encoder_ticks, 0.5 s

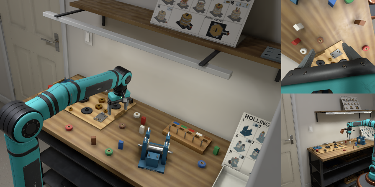R joints -4 -4 102 5 79 -70, 625 59 155, 3 8 -100, -96 28 -1, 90. Base. Camera -253 -735 1014, 68 51 -53, 64 -77 9
2001,2006,3211,2103,2949,1247,90,0,0,2048

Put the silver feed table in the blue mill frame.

1847,2072,3233,2051,2883,1114,90,0,0,2048
